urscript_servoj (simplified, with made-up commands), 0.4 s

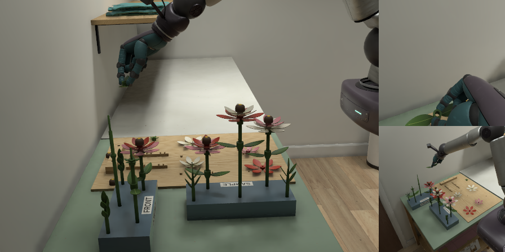R joints -1 34 8 84 -38 21 87, 723 76 303, 31 39 -87, 76 -64 -1, 5, tips 15 31 124, 16 58 126, 7 44 65, -10 41 58, -22 41 52. Torso joints 711. Base. Camera 572 1075 532, 0 -94 -33, -100 1 -4
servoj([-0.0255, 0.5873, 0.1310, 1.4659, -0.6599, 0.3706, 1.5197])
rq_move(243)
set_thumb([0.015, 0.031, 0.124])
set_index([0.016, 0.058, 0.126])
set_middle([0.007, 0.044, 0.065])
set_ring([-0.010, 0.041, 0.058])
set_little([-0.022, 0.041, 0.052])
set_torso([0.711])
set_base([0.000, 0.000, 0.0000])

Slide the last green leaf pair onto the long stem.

servoj([-0.3163, 0.7389, 0.0196, 1.2232, -0.7500, 0.5726, 1.8055])
rq_move(255)
set_thumb([0.015, 0.039, 0.123])
set_index([0.017, 0.050, 0.123])
set_middle([0.006, 0.044, 0.065])
set_little([-0.021, 0.041, 0.052])
set_base([0.000, 0.000, 0.0001])
